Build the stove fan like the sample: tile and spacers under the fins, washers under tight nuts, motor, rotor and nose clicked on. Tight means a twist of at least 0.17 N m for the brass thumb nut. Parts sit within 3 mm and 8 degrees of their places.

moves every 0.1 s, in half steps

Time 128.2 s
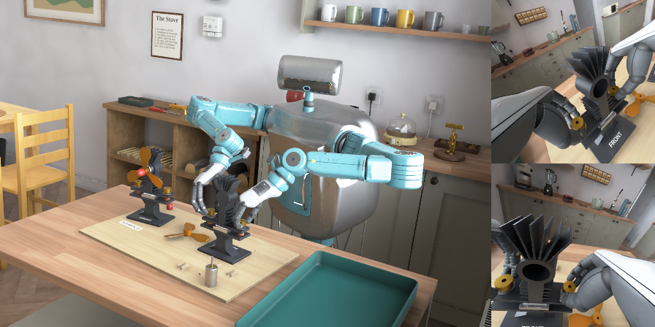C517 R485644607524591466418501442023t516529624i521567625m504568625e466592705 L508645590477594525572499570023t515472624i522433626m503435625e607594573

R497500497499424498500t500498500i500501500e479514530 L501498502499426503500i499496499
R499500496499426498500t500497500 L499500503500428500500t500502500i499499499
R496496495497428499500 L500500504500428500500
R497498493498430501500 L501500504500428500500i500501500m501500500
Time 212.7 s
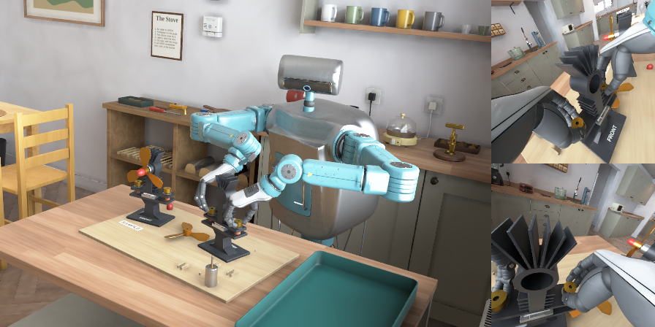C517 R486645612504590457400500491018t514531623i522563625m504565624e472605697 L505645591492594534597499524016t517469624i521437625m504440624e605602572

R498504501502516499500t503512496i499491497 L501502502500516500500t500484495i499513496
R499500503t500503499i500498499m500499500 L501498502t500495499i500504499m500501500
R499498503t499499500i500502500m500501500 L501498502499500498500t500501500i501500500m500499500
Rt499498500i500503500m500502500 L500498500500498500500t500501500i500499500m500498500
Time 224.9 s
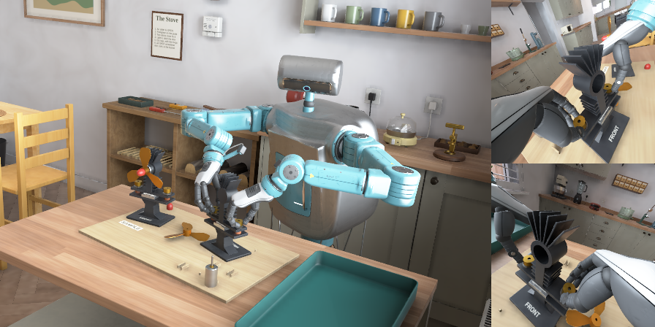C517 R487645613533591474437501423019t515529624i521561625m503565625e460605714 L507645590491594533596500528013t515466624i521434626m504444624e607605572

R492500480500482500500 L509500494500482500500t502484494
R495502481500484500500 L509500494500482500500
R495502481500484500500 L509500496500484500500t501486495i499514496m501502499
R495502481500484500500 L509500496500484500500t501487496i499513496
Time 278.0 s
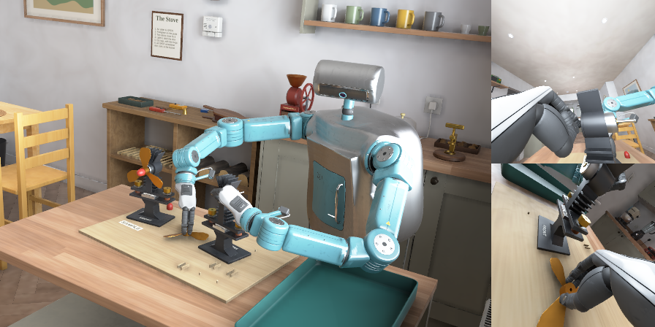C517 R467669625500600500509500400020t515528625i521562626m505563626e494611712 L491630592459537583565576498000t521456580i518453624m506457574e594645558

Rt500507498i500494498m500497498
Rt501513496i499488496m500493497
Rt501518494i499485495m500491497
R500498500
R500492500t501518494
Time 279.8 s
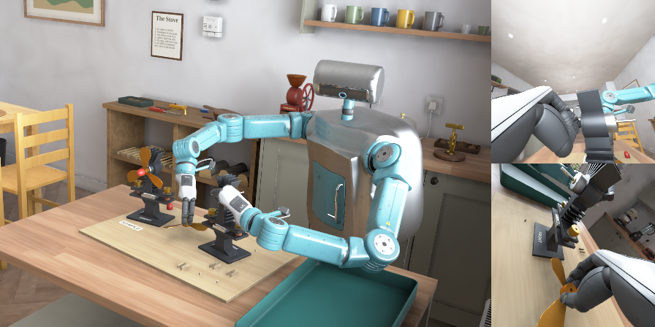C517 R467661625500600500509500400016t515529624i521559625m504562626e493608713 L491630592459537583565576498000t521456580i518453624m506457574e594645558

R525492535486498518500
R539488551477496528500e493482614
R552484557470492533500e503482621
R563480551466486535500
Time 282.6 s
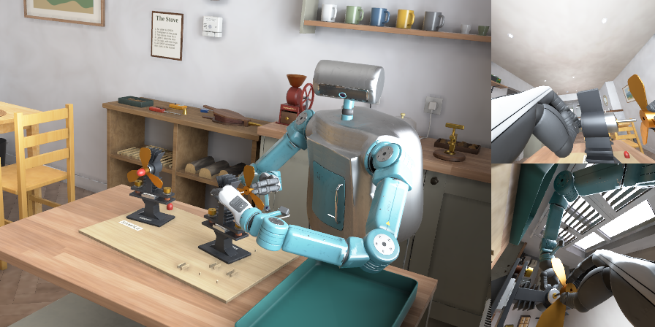C517 R513631616428498431562453437016t515529624i520559625m504561625e519661734 L491630592460537584565576497000t521456580i518453624m506457574e593645558

R494504491 L494500496500508500500
L494500496498508501500
hold
hold
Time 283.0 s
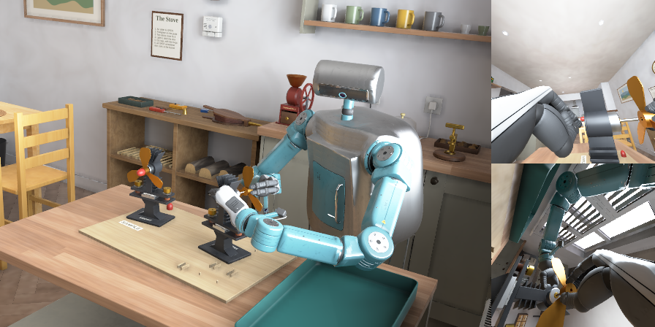C517 R513632615427496432562453437016t515529624i520559625m504561625e521663732 L490630591464538585565576494000t521456580i518453624m506457574e590644558

hold
hold
hold
R499498498504500499500 L503500501
R498496494506500500500 L505500502502500499500
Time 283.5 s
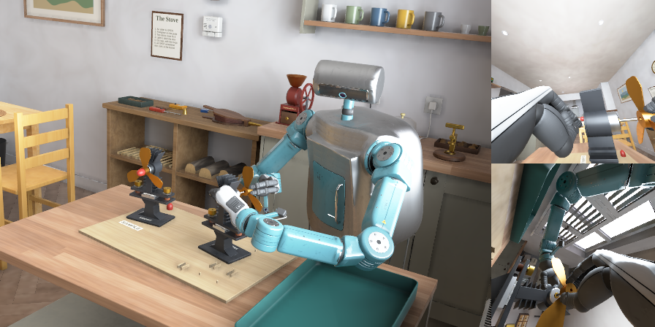C517 R513631615427498432561454436016t515529624i520559625m504561625e520662732 L490630591464538585565576494000t521456580i518453624m506457574e590644558

R497498493 L506500504
R495500493t500519494i500489496m501493497 L506500504
R493500494502500499500
R493498494
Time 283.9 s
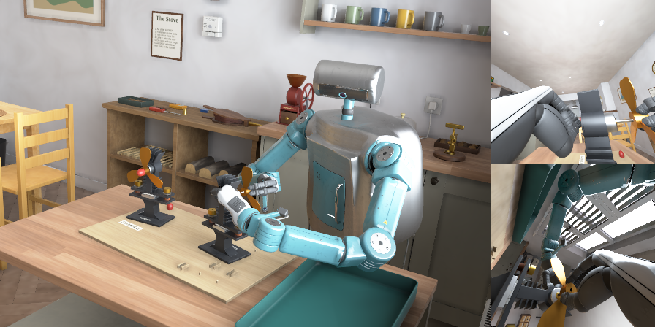C517 R511631613427499432561455435016t515529624i521559625m504562625e518660731 L491630592464537585565576494000t521456580i518453624m506457574e592645558

R496500495
hold
hold
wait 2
R493500494t501526491i499484494m500490496
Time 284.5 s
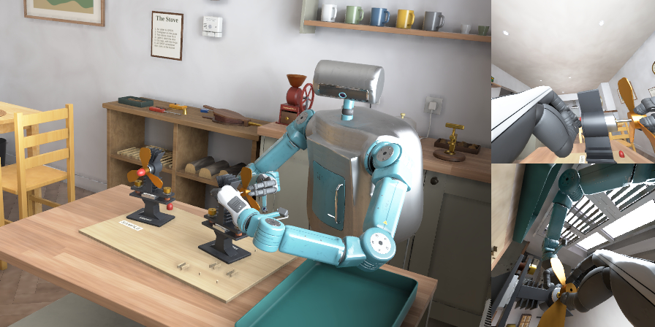C517 R511631613427499432561455435016t515529624i521559625m504562625e517660730 L491630592464537585565576494000t521456580i518453624m506457574e592645558

R486500486t502528489i499483493m500489495
R483498483
R483498485t503528489
R490498491
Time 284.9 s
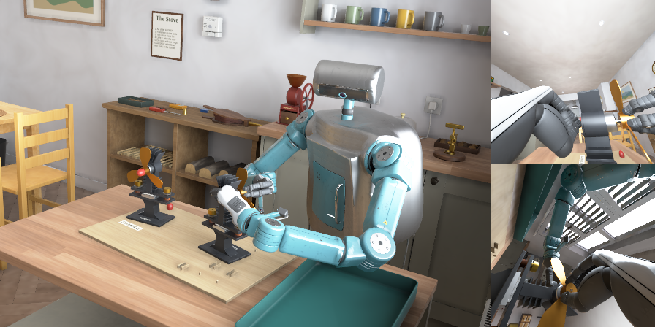C517 R508631610427499432561456435015t515530624i521558625m504562625e516659728 L491630592464537585565576494000t521456580i518453624m506457574e592645558

R496500495
hold
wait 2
L501500502
R499498496 L502500506
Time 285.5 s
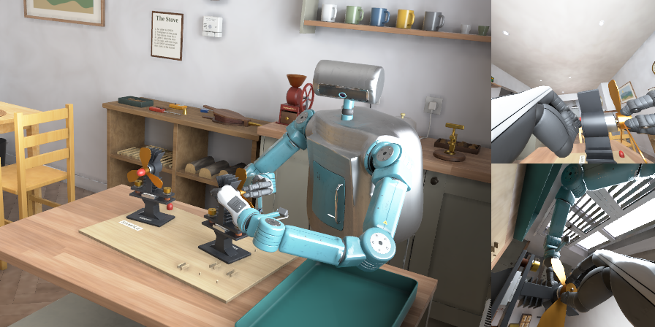C517 R508631609427499432561455435015t515530624i521558625m503562625e516659728 L491630592464537585565576494000t521456580i518453624m506457574e592645558

R494498491 L511500513
R489498487 L521500520
R483500485 L522498524
R481498484t503528489i499482492m501490496 L522498530
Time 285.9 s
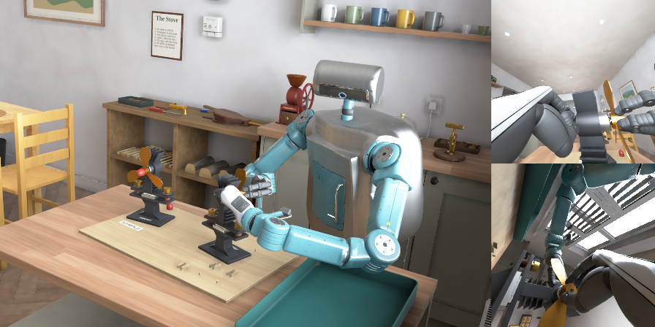C517 R507632608427499432561455435015t515529624i521558625m503561625e516659727 L493631593462538584565576496000t521456580i516447626m506457574e595646557

R479498485 L519496531i501505499
L516496530501508502500i502509497
L514498529i502513496
Li503517495
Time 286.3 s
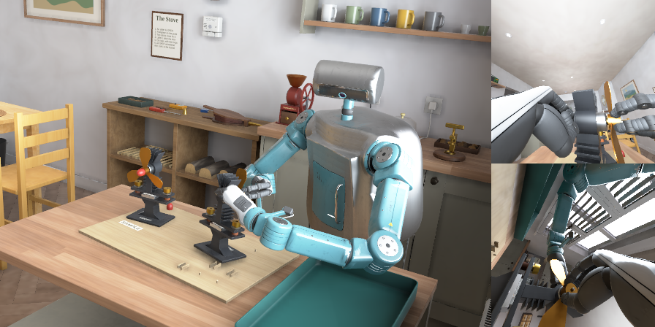C517 R507632608426499432561455434014t514529624i524556624m504561625e517659726 L494630593461537584565576497000t521456580i515440628m506457574e596646557

Ri496485494 Li503519495
Li503520494
Li504521494
Li504522493
R480494487 L514500529i504522493
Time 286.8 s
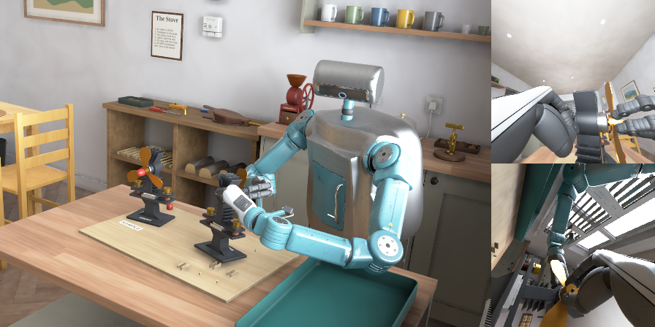C517 R507632608427500432561455435014t513529623i521556625m504561625e517659726 L494630593460537584565576497000t521456580i516443627m506457574e596646557

Rt505529490i499485493 Li504521493
Li504521492
L515502533i502523492
hold
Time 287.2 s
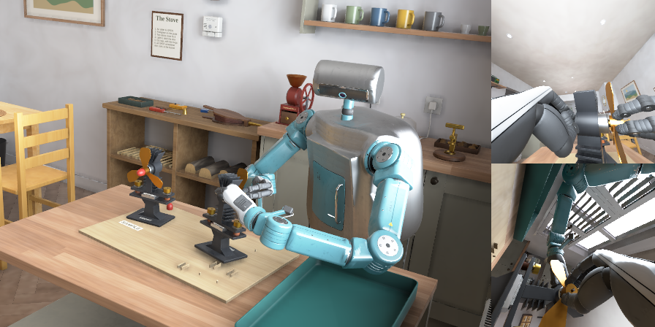C517 R508632608427499432561455435014t513529624i522556624m504561625e517659726 L494630593460537584565576497000t521456580i516445627m506457574e596646557

Li504524490
R482496492 L508504525i504525490
R487496499 L500504517i505526489
R493496503 L491506506i505525489e479494502
R496496506 L486508497i505523490
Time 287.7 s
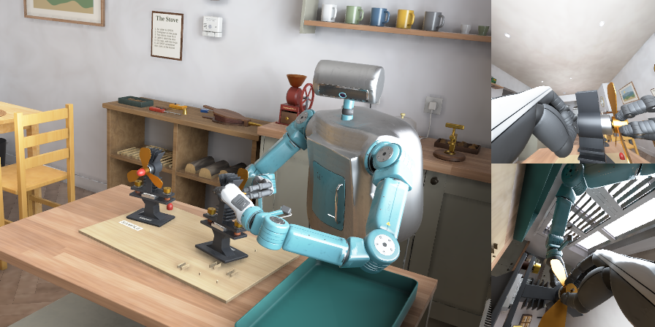C517 R508632608427499432561455435015t514529624i522556625m504561625e517659727 L493630593462537585564576496000t521456580i517454624m506457574e594645558

R498496505 L486506492
R500496504 L491500493i503515492
Li501504498
Li499496502
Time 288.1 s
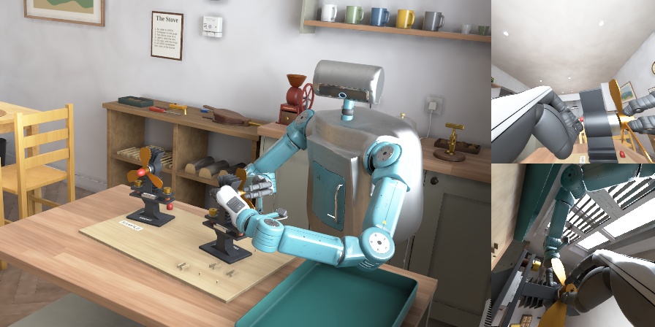C517 R508632609427500431561455435014t514529624i522556625m504561625e516659727 L490631592464537585564576494000t521458581i519463620m506457574e591645558

L500498500i499494503
hold
Li499497501
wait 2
R501498502t502516495i498491496m500494497
Rt500502500i500499500m500499500
Rt500499500i500501500m500501500
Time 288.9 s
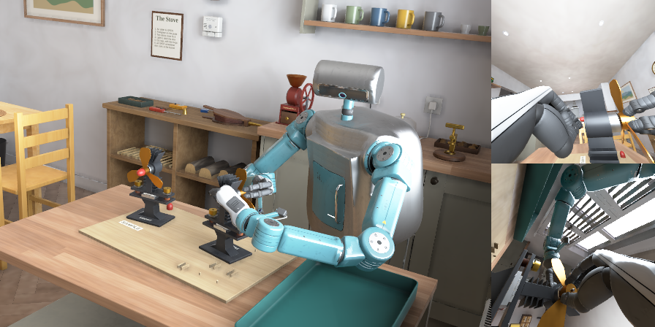C517 R508632609427499432562456435016t514528624i522557625m504562626e516659727 L490630592464537585564576494000t521457580i518456623m506457574e591645558

R501498502t500499500i500502500m500502500
Rt500499500i500502500m500503500
Rt499499500i500502500m500503500
Rt500494499i500511500m500507500
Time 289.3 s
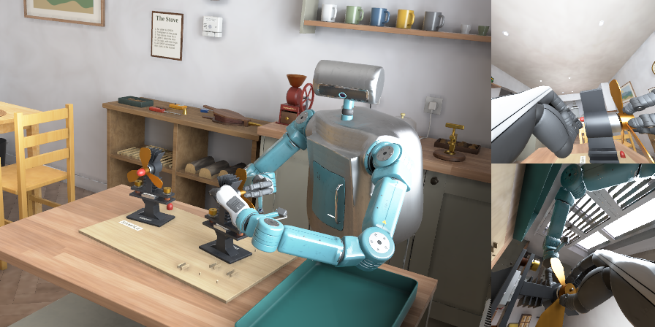C517 R508631609427499432561455435022t515525625i523560625m504565626e516659727 L490630592464537585564576494000t521457580i518456623m506457574e591645558

Rt500490499i499516500m500510500
Rt500493500i499512501
Rt500498500i499505500
Rt500501500
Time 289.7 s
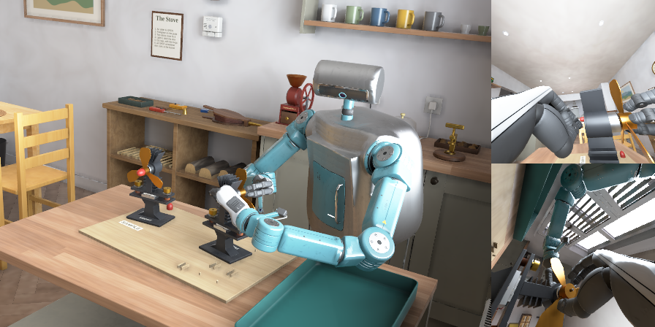C517 R508631609427499432561455435041t515518624i521574625m504575626e516659727 L490630592464537585564576494000t521457580i518456623m506457574e591645558

hold
R507500506t500501500
R518500519
R528500528501500497500e500498522
R532498533503502492500e495494521
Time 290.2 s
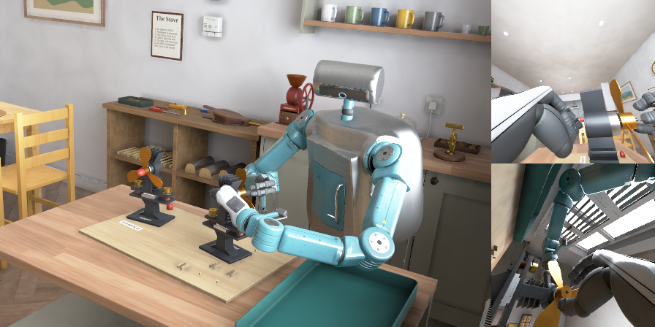C517 R511631613427500432561455435040t515519624i521574625m504575626e517659730 L490630592464537585564576494000t521457580i518456623m506457574e591645558

R527498535507502484500e490488523
R514498542510502477500e483480528
R491500549513500473500e472464543
R463502553514496469500e464448561
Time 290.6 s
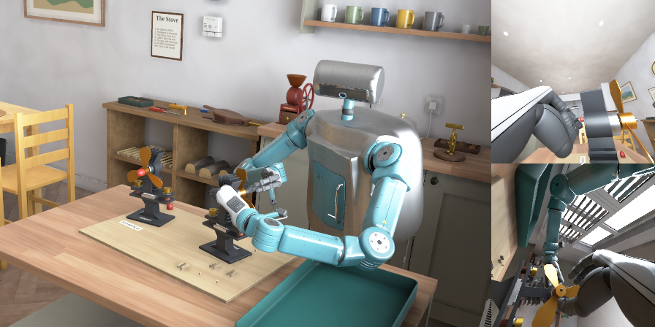C517 R514632621427515433553452431040t515519624i521574625m504575626e513655737 L491630592464537585564576494000t521457580i518456623m506457574e591644558

R438504556515496466500e461432576
R424508558517498466500e465422580
R419512557517500467500e475418579
R422516559517506467500e485422570
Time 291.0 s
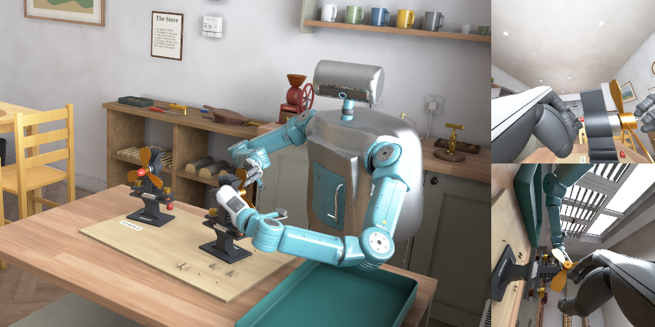C517 R500634633435540435543448426040t515519624i521574625m504575626e506640753 L490630592464537585564576494000t521457580i518456623m506457574e591645558

R431518559517510467500
R439520558518512469500
R445520556519514471500
R448520553521514472500
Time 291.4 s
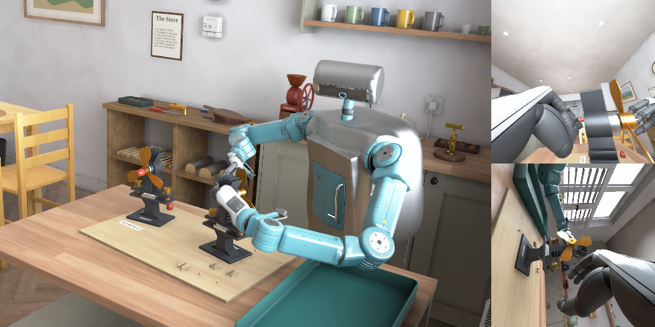C517 R487639646441561447525451416040t515519624i521574625m504575626e505626764 L490630592464537585564576494000t521457580i518456623m506457574e591645558

R448520553521514472500
R445520552521514472500
R443520552523514472500
R439518552522512470500
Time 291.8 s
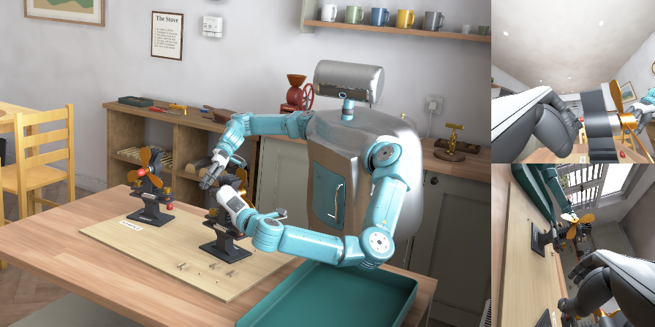C517 R475644658451579463507462408040t515519624i521574625m504575626e505614769 L490630592464537585564576494000t521457580i518456623m506457574e591645558

R435516549521510470500
R428516547521510470500
R427516544522508468500
R427518539522504468500
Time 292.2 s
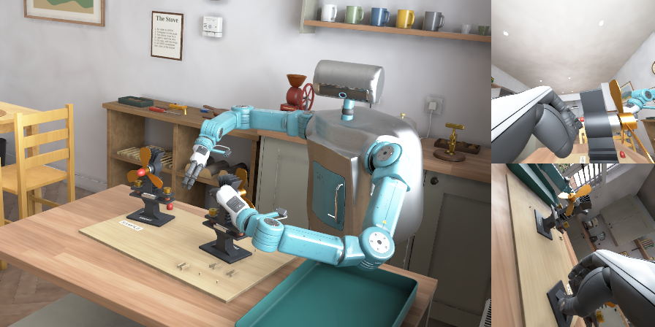C517 R461648668467592480494477403040t515519624i521574625m504575626e504608768 L490630592464537585564576494000t521457580i518456623m506457574e591645558

R433520533520502469500
R442524527518502469500
R454528520515502473500
R468530512515500477500e481500456
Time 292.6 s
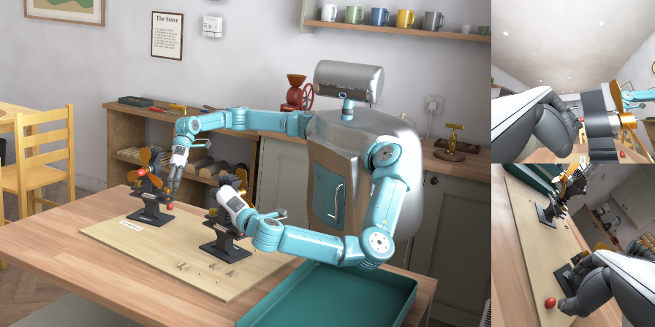C517 R449653675488599492490491401040t515519624i521574625m504575626e499608758 L490630592464537585564576494000t521457580i518456623m506457574e591644558

R481528505512500482500e482498460
R490522502508502488500
R496518501505502491500
hold
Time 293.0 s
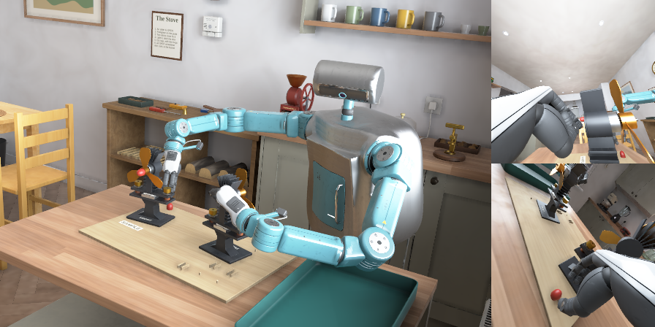C517 R447658676499600499489499401040t515519624i521574625m504575626e496608752 L490630592464537585564576494000t521457580i518456623m506457574e591645558

hold
hold
hold
hold
R499520496502500499500
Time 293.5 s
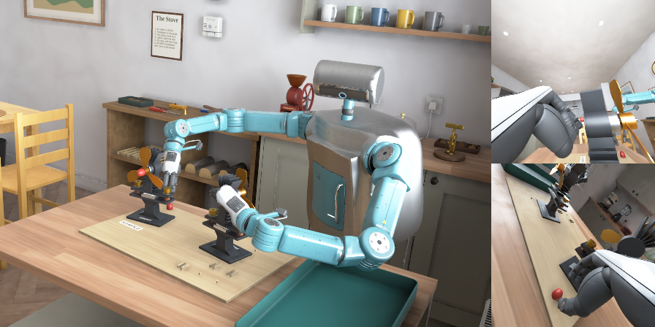C517 R447659676499600499489499401040t515519624i521574625m504575626e496608752 L490630592464537585564576494000t521457580i518456623m506457574e591645558

R497540493
R497550493
R499544496
R500534500
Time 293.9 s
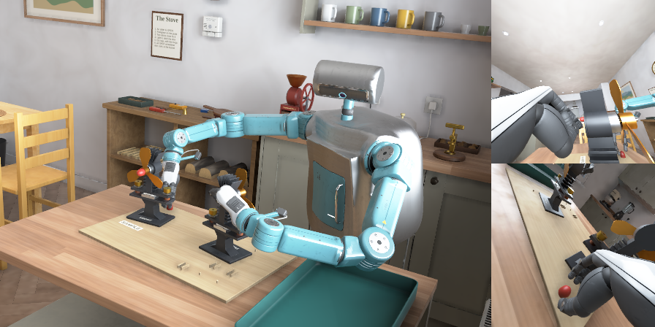C517 R447668674500600500489500401040t515519624i521574625m504575626e496612750 L490630592464537585564576494000t521457580i518456623m506457574e591645558

R501524502
R500512500
R500504500
hold
Rt500502500i500498500m500496499
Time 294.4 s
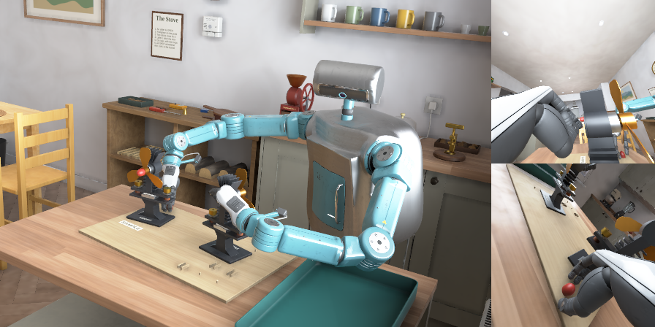C517 R447671675500600500489500401040t515519624i521574625m504574626e496614750 L490630592464537585564576494000t521457580i518456623m506457574e591645558

Rt500505500i500496500m500494499
Ri500496500
Rt500504500i500496500m500496500
Rt500503500i500496500m500496500
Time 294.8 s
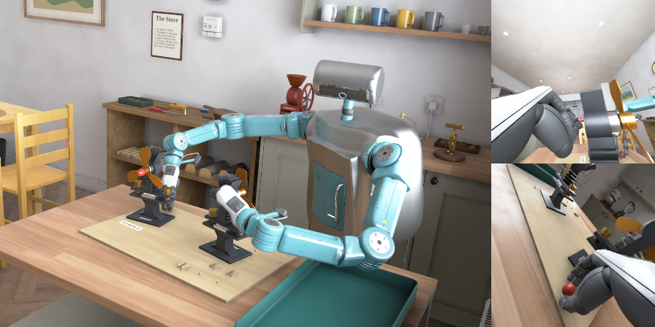C517 R447671675500600500489500401029t515524624i521569625m504568625e496614750 L490630592464537585564576494000t521457580i518456623m506457574e591645558

Rt500503500i500496500m500496500
Rt500504500i500496500m500496500
Rt500504500i500496500m500496500
Rt500504500i500496500m500496500
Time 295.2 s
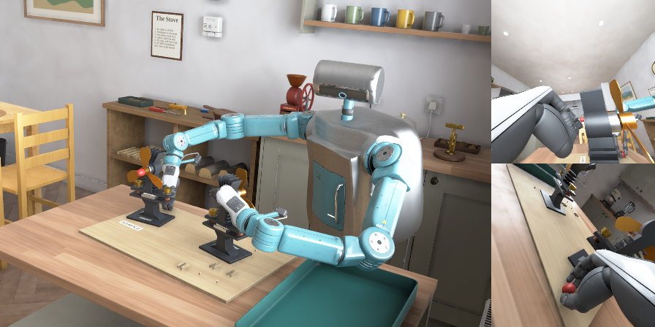C517 R447671675500600500489500401020t515528624i521564625m504563625e496614750 L490630592464537585564576494000t521457580i518456623m506457574e591645558

Rt500504500i500496500m500496500
Rt500504500i500496500m500496500
Rt500501500i499500500m501500500
Rt501507498i499497499m501499499
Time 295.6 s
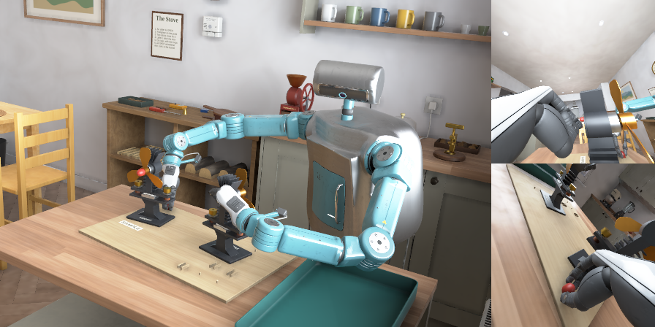C517 R447670675500600500489500401017t515530625i521562625m504561625e496614750 L490630592464537585564576494000t521457580i518456623m506457574e591645558

Rt501514496i499492497m500497498
Rt501518494i500489496m500494497
R500496500t501516495i500489496
R500490500t501514496i500490497m501494498
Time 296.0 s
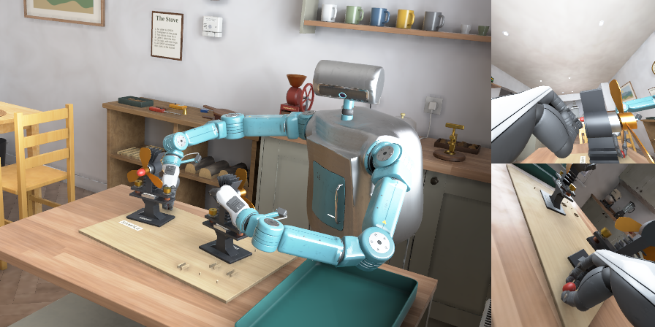C517 R447670675500600500489500401013t515532624i521561625m504561625e496614750 L490630592464537585564576494000t521457580i518456623m506457574e591645558

R500484500t501511497i499492498m500495499
R500482500
R500480500
R500480500
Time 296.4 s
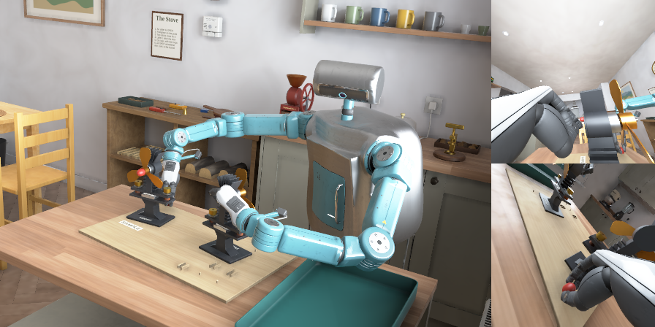C517 R447666675500600500489500401014t515532624i521561625m503560625e496613750 L490630592464537585564576494000t521457580i518456623m506457574e591645558

R500480500
R500482500
R500486500
R500492500
